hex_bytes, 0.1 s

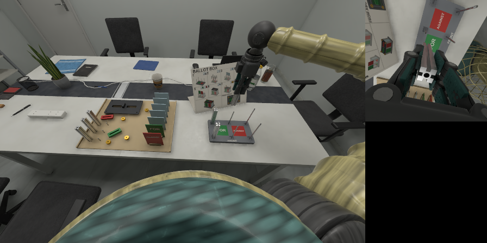R 280 404 534, -1 100 -2, -3 -2 -100, 21. Base. Head -15 51. Camera 709, 0 78 63, 100 0 0

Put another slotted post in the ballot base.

8617F588C800800800FFF800800800800800
